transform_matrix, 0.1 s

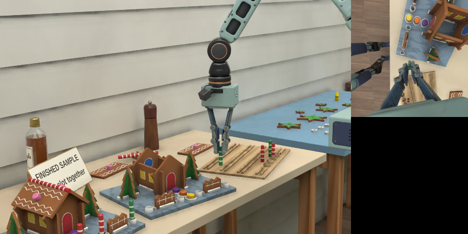R 443 120 120, 0 -1 -100, 95 30 0, 10. Base. Camera -417 1389 549, 61 -76 -22, -78 -62 -3
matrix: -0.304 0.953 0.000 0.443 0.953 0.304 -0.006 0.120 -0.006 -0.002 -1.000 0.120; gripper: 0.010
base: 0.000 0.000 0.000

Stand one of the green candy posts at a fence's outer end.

matrix: -0.305 0.952 0.002 0.448 0.952 0.305 -0.001 0.175 -0.002 0.002 -1.000 0.122; gripper: 0.008
